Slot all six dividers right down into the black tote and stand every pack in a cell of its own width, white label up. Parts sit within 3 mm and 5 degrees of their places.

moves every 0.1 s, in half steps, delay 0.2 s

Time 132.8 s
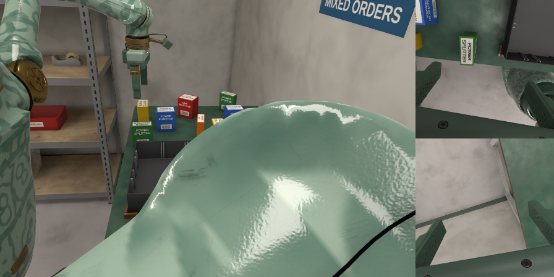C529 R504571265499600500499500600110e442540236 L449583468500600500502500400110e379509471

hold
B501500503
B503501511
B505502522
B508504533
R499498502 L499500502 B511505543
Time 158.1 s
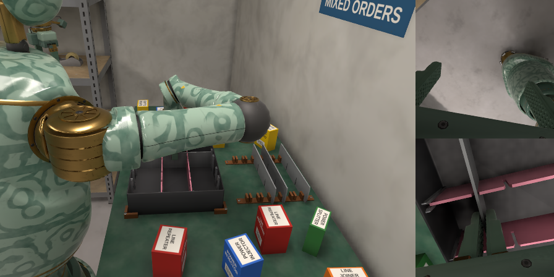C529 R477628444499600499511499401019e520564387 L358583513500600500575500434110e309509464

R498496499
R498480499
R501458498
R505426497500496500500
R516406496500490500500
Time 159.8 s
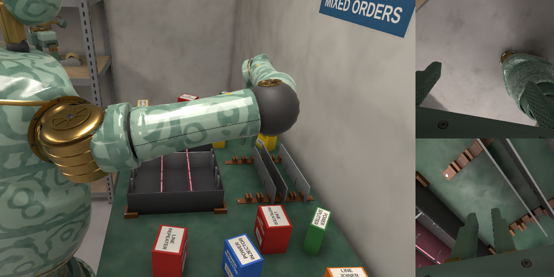C529 R538610436499600500598501481019e526547365 L358583513500600500575500434110e309509464

R545534496501472498500
R519528497501488498500
R504516499
R500506500
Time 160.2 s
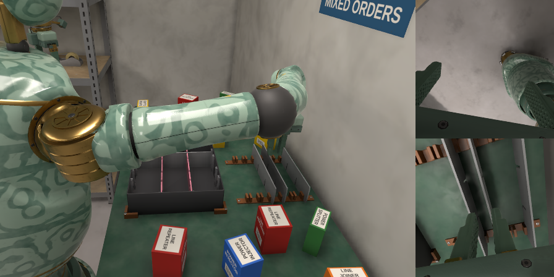C529 R552616434499600499599501510019e526551368 L359583514500600500575500434110e309509464

hold
hold
R500510500
R500524500
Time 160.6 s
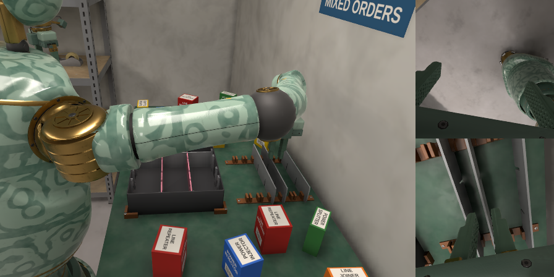C529 R553618434500600499599500511019e526551368 L358583514500600500575500434110e309509464

R500538500
R500544500
R500536500
R498522499500498500481
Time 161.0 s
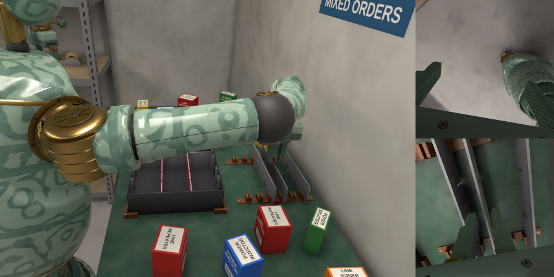C529 R553624434500600499599500511019e526555369 L358583514500600500575500434110e309509464

hold
hold
hold
R500498500
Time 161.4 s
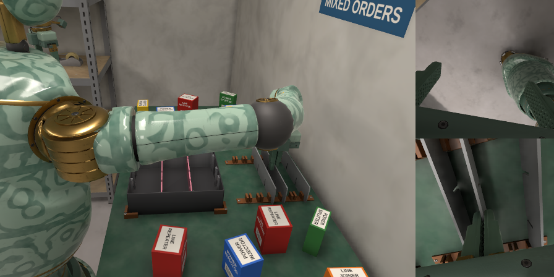C529 R553628434500600499599500512002e526557369 L358583513500600500575500434110e309509464

R500484500
R500460500
R501426498
R493402496500504500500
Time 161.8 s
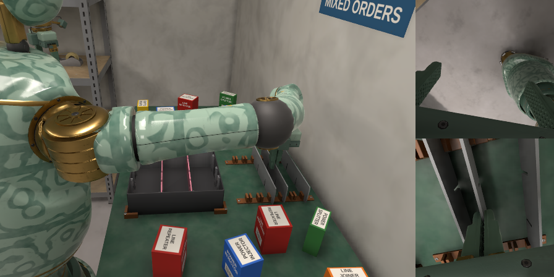C529 R553624434500600499599500512002e526555369 L359583514500600500575500434110e309509464

R459412491500526500500
R419440484500550500500
R394472477500564500500
R383490474499572502500
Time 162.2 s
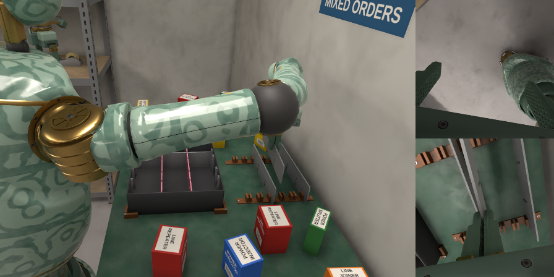C529 R544607433501600500600499493002e526546363 L358583514500600500575500434110e309509464

R379500473499574504500
R378502475499574502500
R378502475499576502500
R376500474499576502500e501506502
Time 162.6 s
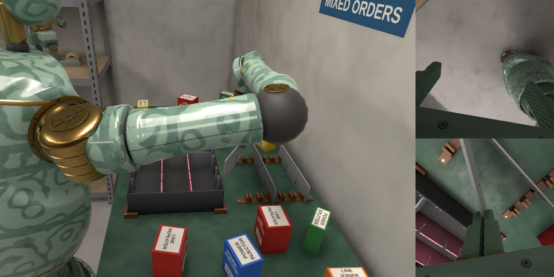C529 R519606428501600500582499443002e527547356 L359583513500600499575500434110e309509464

R378502475499576502500e500504516
R382504476499574502500
R394506479501564502500
R412508482501552504500
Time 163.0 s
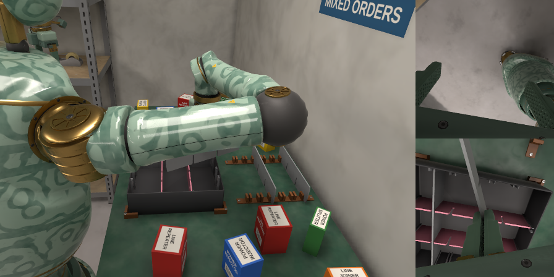C529 R494606423501600499540499408002e527548358 L358583513500600500575500434110e309509464

R441510488499536504500
R465512492499522502500
R485510496
R494508498
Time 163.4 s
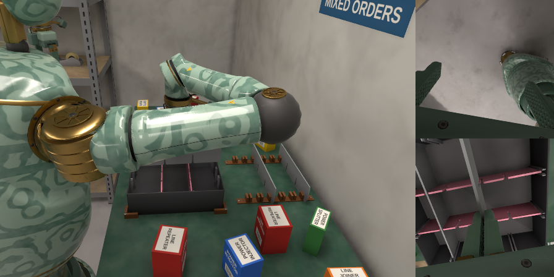C529 R481608420500600499512499401002e526551364 L358583514500600500575500434110e309509464

hold
hold
hold
R498508499
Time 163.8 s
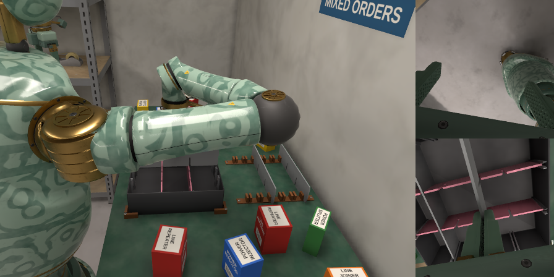C529 R480609420500600500512500401002e526552364 L358583514500600500575500434110e309509464

R496516499
R498526499
R500534500
R500544500
R500552500
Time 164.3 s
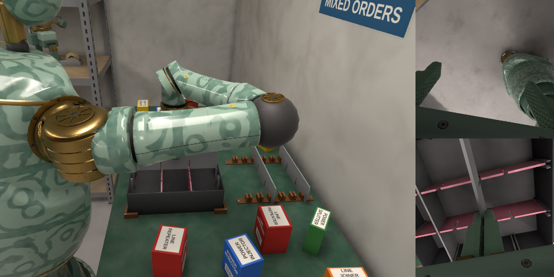C529 R480613420500600499512499401002e527555365 L358583514500600500575500434110e309509464

R499552498
R501542498
R500530500
R500518500
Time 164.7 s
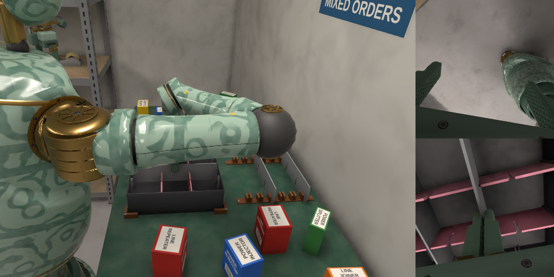C529 R480624420500600499512499401002e527561366 L359583514500600500575500434110e309509464

R500508500
hold
hold
R499502498500500500517
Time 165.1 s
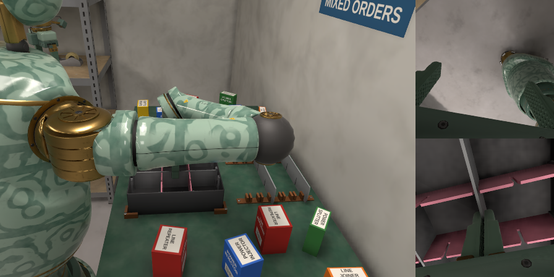C529 R480628420500600500512500401002e527562366 L358583513500600500575500434110e309509464

hold
hold
R500498500
R500496500
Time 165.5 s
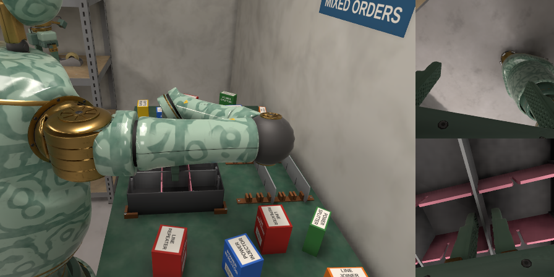C529 R480628420500600500512500401019e527563366 L358583513500600500575500434110e309509464

R500478500
R500454500
R504422501500498500500
R516402502500490500500
R557428512500460500500
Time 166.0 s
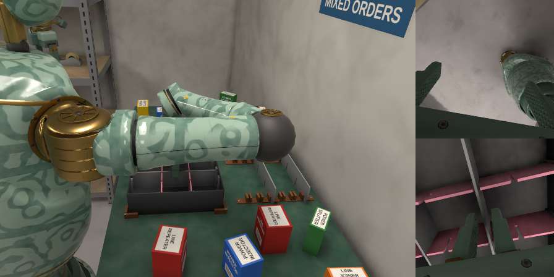C529 R480621420500600500512500401019e527557365 L359583514500600500575500434110e309509464

R602468522498428499500
R626494526498414499500
R627498527500412500500
R626500526501412498500
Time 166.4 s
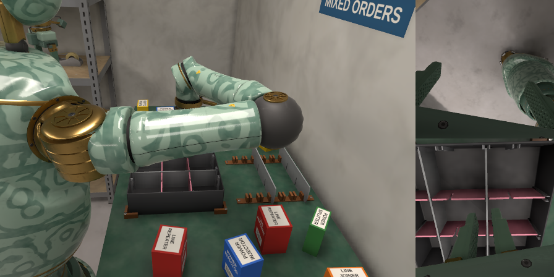C529 R495609423500600499547499412019e527550358 L358583513500600500575500434110e309509464

R630500525501410498500e497484503
R628506525501412498500e496484513
R626512526501414498500
R608526523501426498500
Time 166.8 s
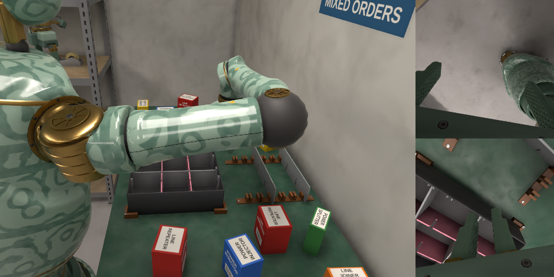C529 R522609429499600499591500459019e526546358 L358583513500600500575500434110e309509464

R585534517501440498500
R552536508501464498500
R524530504501484496500
R508520500
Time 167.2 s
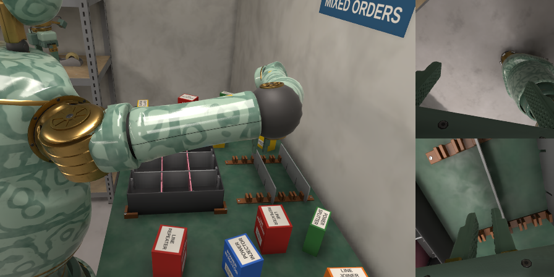C529 R543614433499600499600501507019e526549364 L359583514500600500575500434110e309509464

R502506501501498498500
hold
hold
R498512499
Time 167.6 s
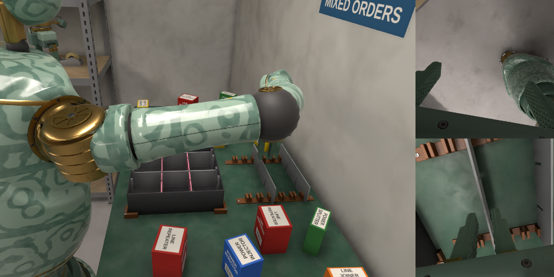C529 R545618433500600499599500512019e526550365 L358583513500600500575500434110e309509464

R498526499
R500538500
R500542500
R501536498
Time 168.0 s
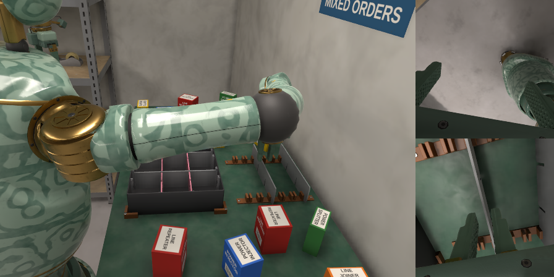C529 R545622433500600499599500512019e526552365 L358583513500600500575500434110e309509464

R500522500502500501481
hold
R500502500500500500500
hold
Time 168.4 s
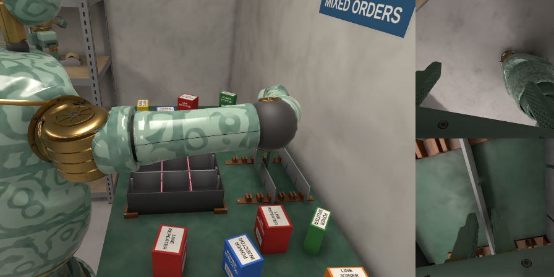C529 R545628433500600499599500512002e527555366 L359583513500600500575500434110e309509464

R499496498
R499480498
R498458499500502500500
R487428501500508500500
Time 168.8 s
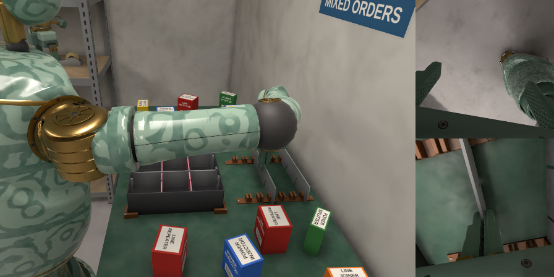C529 R545628433500600499599500512002e527555365 L359583514500600500575500434110e309509464

R471408500500518500500
R437418501500542500500
R402444502500566500500
R381468503499580502500
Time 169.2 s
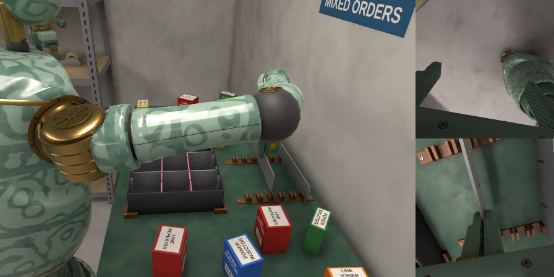C529 R541612434500600500600500501002e526547363 L359583513500600500575500434110e309509464

R375484503499584502500
R375496503499584502500
R374500505499584502500
R374502505499584502500
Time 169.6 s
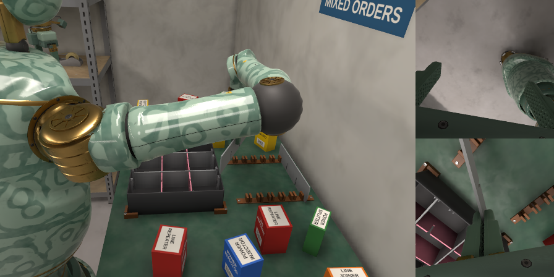C529 R516606434501600500584499446002e526546364 L358583513500600500575500434110e309509464

R377504503499582502500
R391506503499572502500
R410508502499560502500
R437512501499542502500
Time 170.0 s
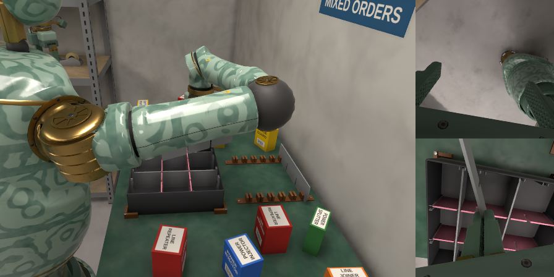C529 R490606436501600499538499408002e524548374 L358583513500600500575500434110e309509464

R463512500501524502500e495508519
R484510500
R496508499500502500500
hold
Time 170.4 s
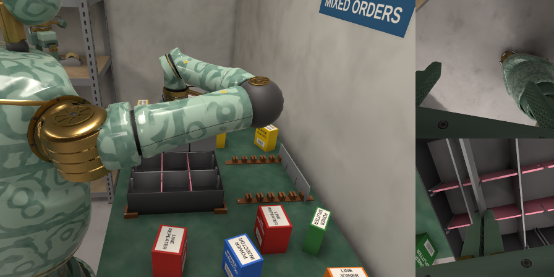C529 R478608436500600500512500401002e523551379 L359583514500600500575500434110e309509464

hold
hold
R498508499
R498518499
